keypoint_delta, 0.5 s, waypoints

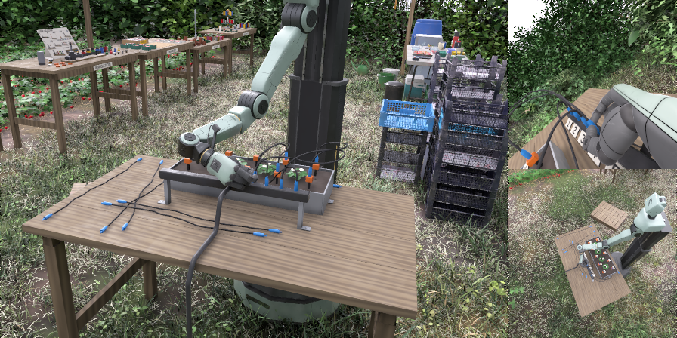R 27 590 1363, 88 44 19, 21 0 -98, 0, tips 23 42 129, 25 66 131, 8 54 76, -13 52 67. Base. Camera 1507, 1 38 93, 100 -3 0

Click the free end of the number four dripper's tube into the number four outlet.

R500510501499499505501499496t502524487i505477484m500500500r500500500 B500500500
